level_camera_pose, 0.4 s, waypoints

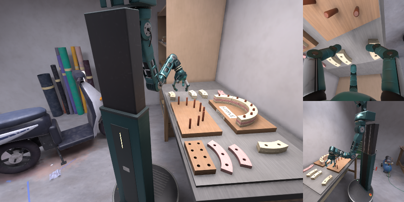R 225 424 1107, 17 96 22, -61 -7 79, 72, tips 0 -44 152, 39 22 152, -38 22 152. Base. Camera 573, -2 43 90, 100 5 0
R556606527517596522439493579072t500500500i500500500m500500500 B500500500

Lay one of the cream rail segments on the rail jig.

R544624562500600500437500577072
